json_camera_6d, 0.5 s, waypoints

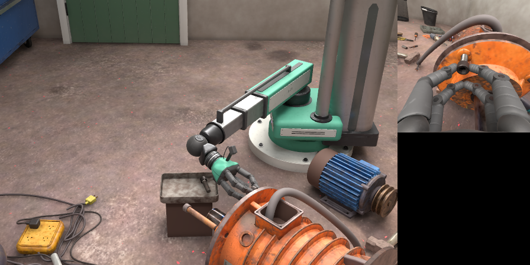R 158 188 1454, 66 59 -47, -64 12 -76, 17, tips 20 -17 147, 18 16 146, -18 5 144, -18 -6 144. Camera 1184, -1 -86 -51
{"arm": {"position": [0.158, 0.188, 1.454], "rotation": [0.392, -0.802, -0.451, -0.638, 0.117, -0.761], "gripper": 0.017, "thumb": [0.020, -0.017, 0.147], "index": [0.018, 0.016, 0.146], "middle": [-0.018, 0.005, 0.144], "ring": [-0.018, -0.006, 0.144]}}

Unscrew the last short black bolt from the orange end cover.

{"arm": {"position": [0.159, 0.190, 1.454], "rotation": [0.397, -0.802, -0.446, -0.633, 0.113, -0.766], "gripper": 0.031, "thumb": [0.019, -0.025, 0.146], "index": [0.018, 0.023, 0.147], "middle": [-0.018, 0.019, 0.146], "ring": [-0.018, -0.019, 0.145]}}
